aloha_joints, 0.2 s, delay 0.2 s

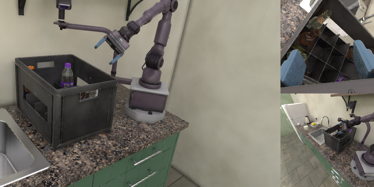R joints 25 -21 -15 138 -37 12 163, 245 -239 377, 56 -55 -61, -8 -78 62, 80. Camera 1247 -134 651, -92 7 -39, 0 99 17
[0.445, -0.370, -0.261, 2.416, -0.652, 0.210, 2.850, 0.86]

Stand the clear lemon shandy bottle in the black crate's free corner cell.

done
